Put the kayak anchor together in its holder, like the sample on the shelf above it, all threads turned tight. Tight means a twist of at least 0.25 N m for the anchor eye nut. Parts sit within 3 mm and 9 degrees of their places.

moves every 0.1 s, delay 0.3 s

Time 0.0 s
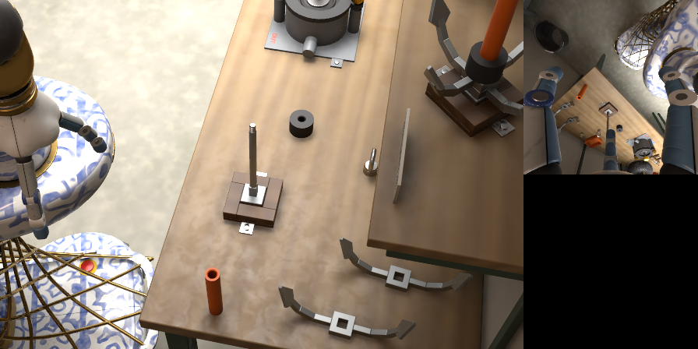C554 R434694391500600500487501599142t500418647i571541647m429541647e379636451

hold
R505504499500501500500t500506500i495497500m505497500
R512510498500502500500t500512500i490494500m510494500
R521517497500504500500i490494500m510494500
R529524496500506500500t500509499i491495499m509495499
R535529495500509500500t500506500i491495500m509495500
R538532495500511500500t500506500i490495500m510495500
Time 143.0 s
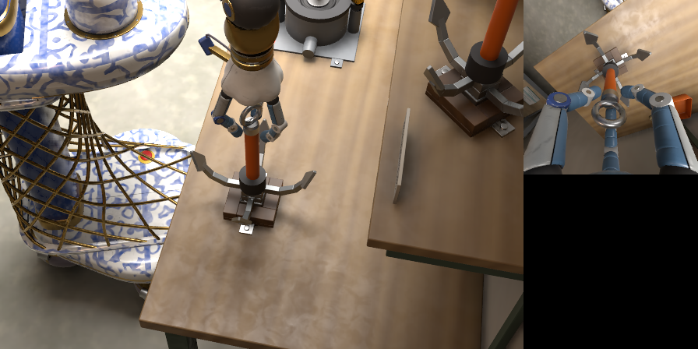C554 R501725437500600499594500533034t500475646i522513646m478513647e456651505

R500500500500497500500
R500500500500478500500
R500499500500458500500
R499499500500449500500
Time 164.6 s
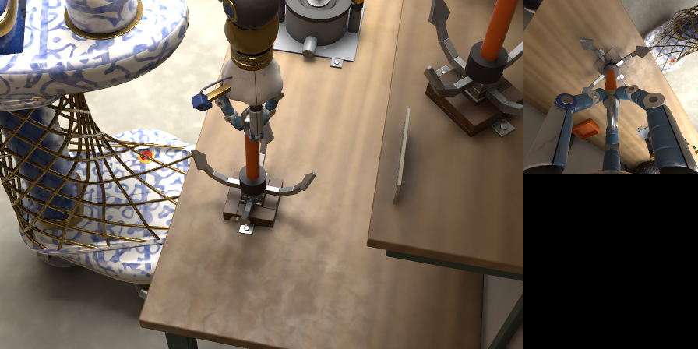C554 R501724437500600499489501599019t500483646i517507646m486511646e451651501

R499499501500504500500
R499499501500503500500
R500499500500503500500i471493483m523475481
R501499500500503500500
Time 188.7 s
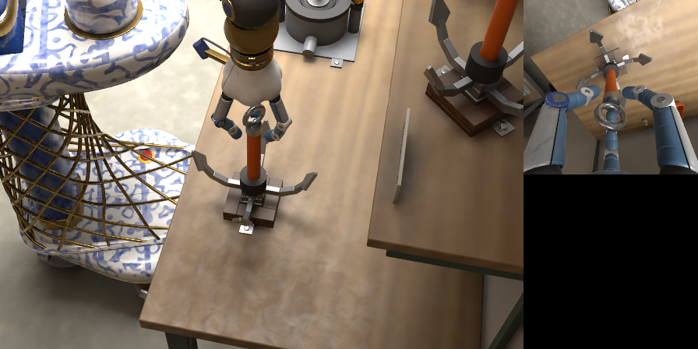C554 R501725437500600499590500544039t500474647i522515646m475515646e455651504

Rt500501500i500499500
hold
Ri500499500
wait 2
Rt500499500i501500500m499500500
hold
R500499500500490500500
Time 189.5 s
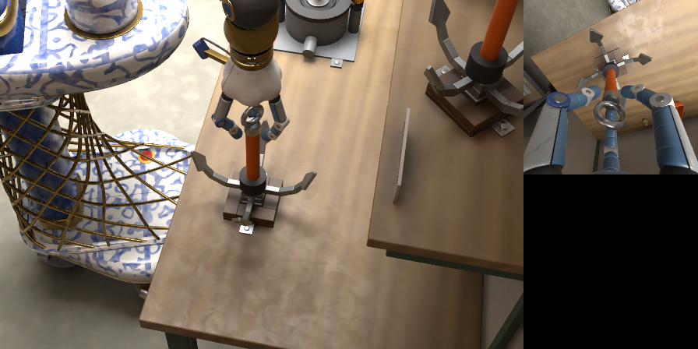C554 R501725437500600499590500544035t500475647i522513646m478513647e455651504

R500499500500470500500
R500500500500456500500
R501500501500452500500
R500500500500451500500
R500500500500451500500
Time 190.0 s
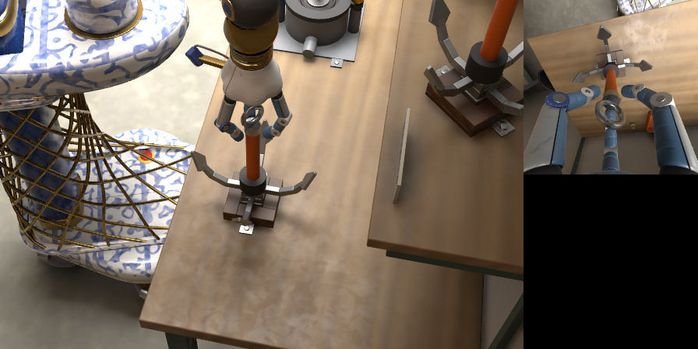C554 R501724437500600499574501568036t500474647i523513646m477513647e454651504

R500500500500452501500t500505500i496498500m505497500
R500500500500452501500
R500500500500462500500t500505500i496498500
R500499500500481500500t500505500i496498500m505497500
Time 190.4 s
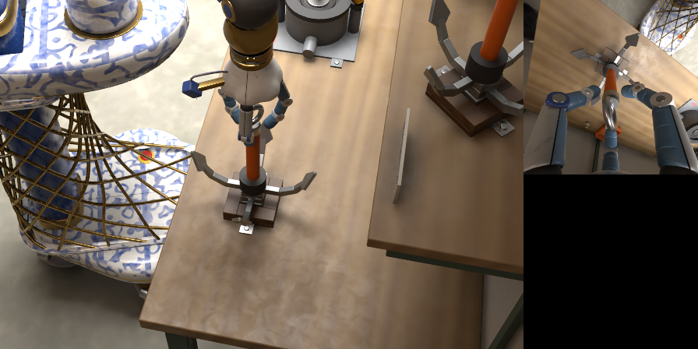C554 R501724437501600499509501600036t500474647i523513646m477513647e452651502

Rt500505500i496498500m505497500
Rt500505500i496498500m505497500
Rt500500499i496497500m501500499
Rt500505497i494497497m507496496
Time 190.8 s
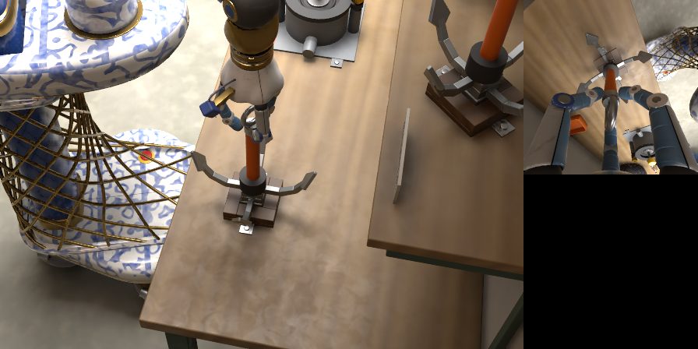C554 R501724437500600499466501594023t500481647i518510647m483509647e450651500

Rt500513493i485491491m517490490
Rt500521489i477487484m525485483
R500500500t500517493i481489489m521488488
Rt500516493
Rm520488488
R500500500500502500500
R500500500500505500500
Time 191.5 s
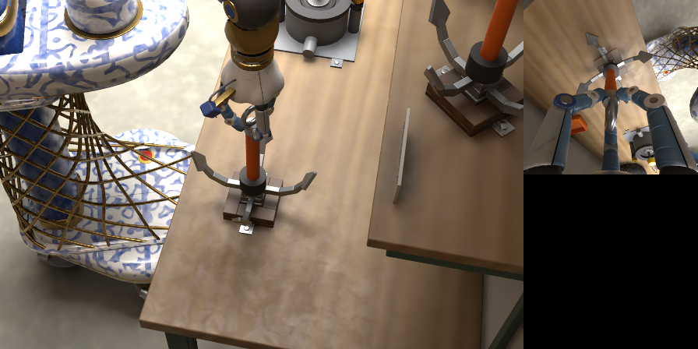C554 R501724437500600499466501594019t500483646i516509646m485509646e450651500

R500500500500507500500
R500500500500508500500
R500500500500509500500t500518491i478489487m521485486
R500500500500509500500t500520489i475488484m523483483
R499500500500508500500t500522488i472488482m525481482
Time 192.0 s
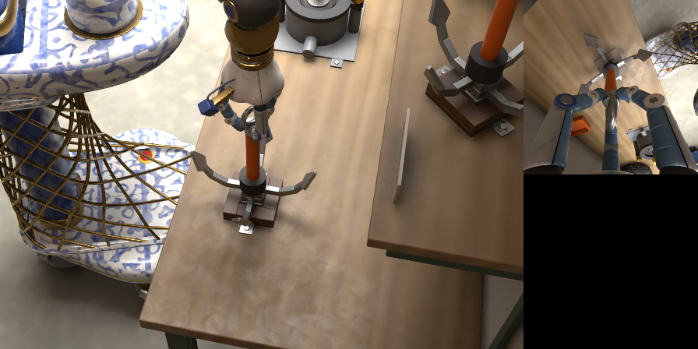C554 R501724437500600499474501596019t500483646i517508646m486510646e450651501

R499499500500508500500m524481482
R499499500500508500500i471489482m523480482
R500500500500509500500
R500500500500508500500i470491481m522479482
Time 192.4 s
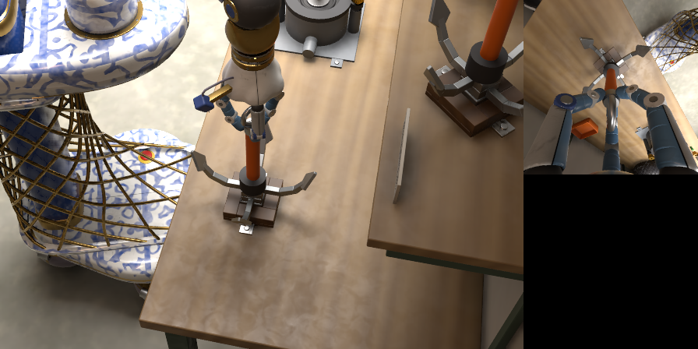C554 R501725437500600499484501599019t500483646i517507646m487510646e451651501

R499499500500505500500
R499499500500504499500i469493481m520477482
R500500501500504499500
R500500500500503500500
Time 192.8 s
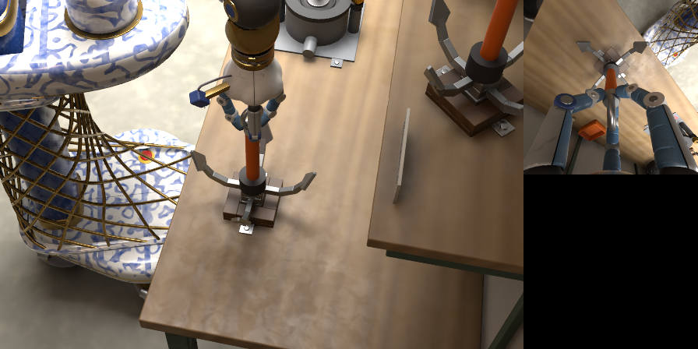C554 R501725437500600499496501600019t500483646i518506646m488511646e451651501

R499499500500503500500i468494481m520476482
R499499500500504500500
R499499500500504500500t501522488m519475482
R500500500500504500500
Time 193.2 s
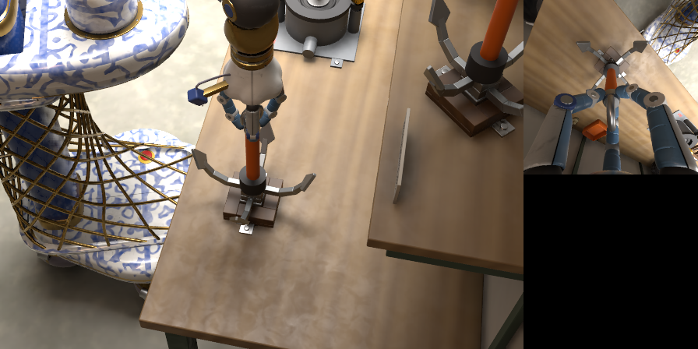C554 R501725437501600499500501600019t500483646i518506646m488511646e451651501

R501499500500503500500t501522488i470495483m521473481
R501499500500503500500
R500500500500503500500t501522488i470497483m521472480
R500499500500505500500
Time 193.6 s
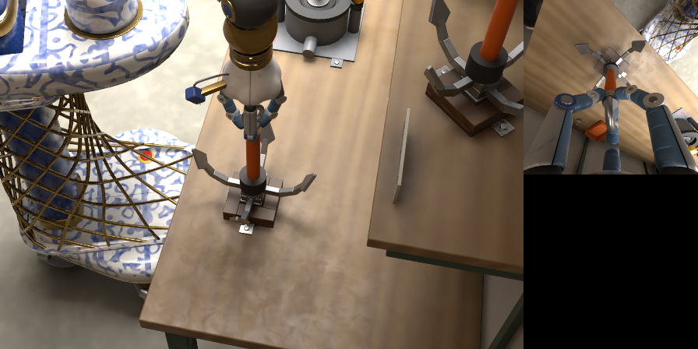C554 R501725437501600499505501600019t500483646i516506645m486512647e451651502

R500499500500507500500t501522488m521471480
R501500500500507500500
R500500500500506501500t501522488i471498484m520470479
R500500500500504501500t501523487i476490485m522472479
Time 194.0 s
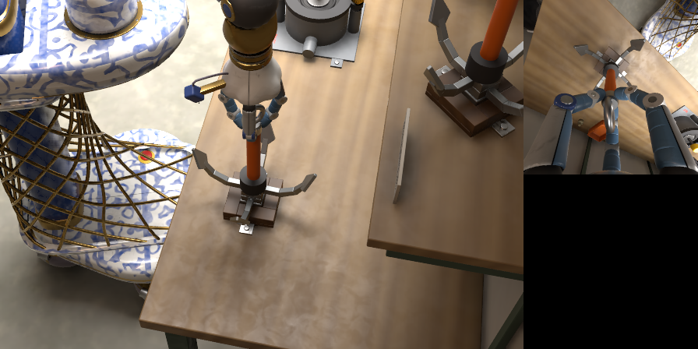C554 R501724437501600499509501600019t500483646i515506645m486512647e451651502

R500499500500503500500t501521488i484479487m524494487
R501499501500503500500i490472488m522507492
R501500501500503500500t500512494i495477492
R502500501500504500500m521508493
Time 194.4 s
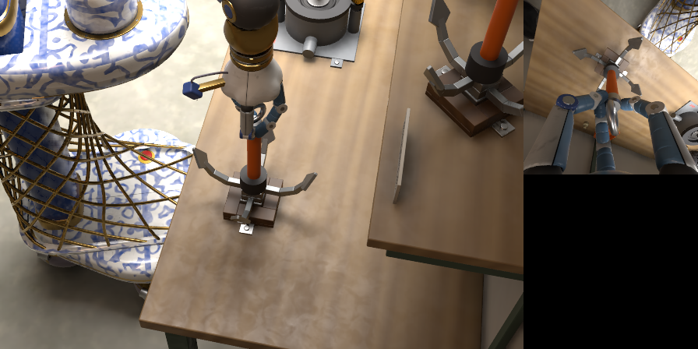C554 R501725437500600499517501599016t500490643i499520641m490485637e452651502

R501501501500506499500i487487489m518505493
R501502500500507499500t500506498i486485488m519504491
R501502500500508500500t500507498i485484488m521503490
R501502501500508500500t500508498i484482487m522502489
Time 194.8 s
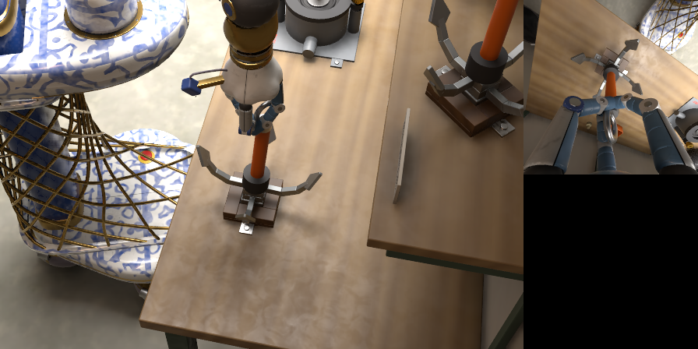C554 R501724437500600499522501598000t500501638i502508641m495488638e452651502

R501502501501508500500t500508497i484481486m523501488
R501502501501508500500t500509496i482479484m524501487
R501502500500508500500t500509494
R501501501500508500500i481479482m524501486
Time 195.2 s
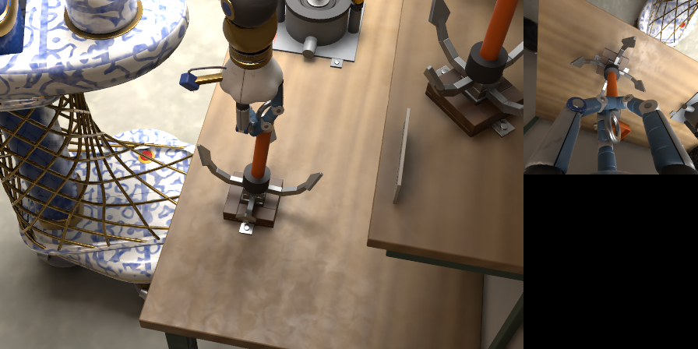C554 R501724437501600498533501594001t500502639i501511643m494489640e452650503

R501500501500508500500t500510494
R501501500500508500500t500504498i488483488m517504492
R501501500500508500500t500497502i495487495m509508499
R501500500500508500500t500491504i504492500m501512504
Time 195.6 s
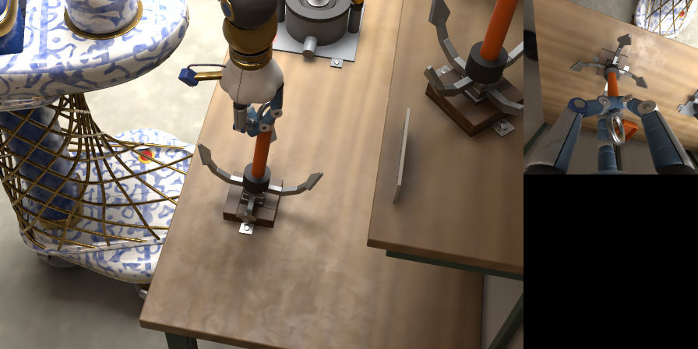C554 R501724437501600499546500589001t500503640i501511644m496489640e453651503

R501500500500508500500t500490504i504494500m500512504
R500500500499508500500
R500500500499508500500
R500500501500508500500i501496500m501513504
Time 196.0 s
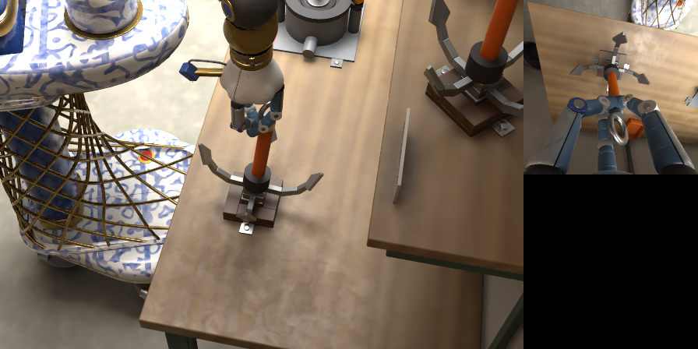C554 R501724437501600499555500584001t500501641i503511645m494489641e453651503

R501500501500508500500
R501500500500508500500t500499501i492491495m509509499
R500500500500508500500t500500501i490490492m511508497
R500500500500508500500t500502499i487489490m514507495
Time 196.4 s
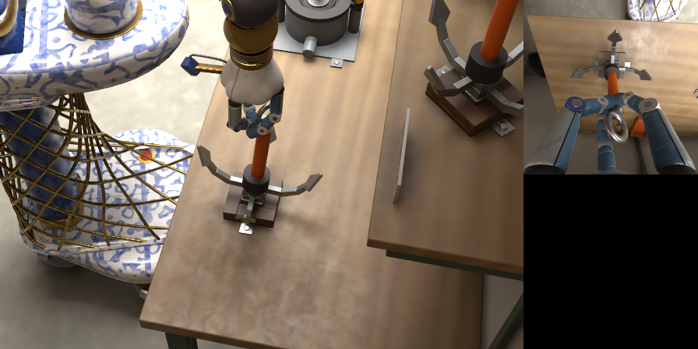C554 R501724437500600499564501576001t500500641i506509646m493488642e453651503

R500499501500508500500t500504498i485487488m516505493
R500499501500508500500t500505497i484486487m518504492
R500499500500508500500t500505498
R501500500500508499500
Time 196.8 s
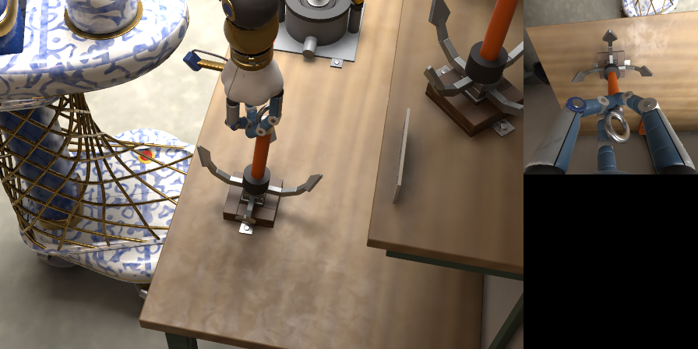C554 R501725437500600499574501567000t500501640i506508646m493489641e454651504

R501500500500508499500
R500499500500508500500i483485487
R500500500500508500500
R501500501499508500500t500499502i490489493m512507498
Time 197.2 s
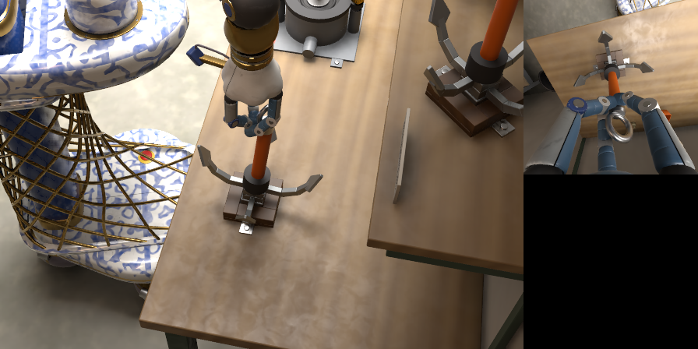C554 R501725437501600499582500557001t500502640i506509646m494489641e454651504

R501499501499508500500
R501500500500508500500t500500501i488488491m513506496
R500500500500508500500t500503498i485486488m516505493
R500500500500507500500t500501499i487487490m514506494
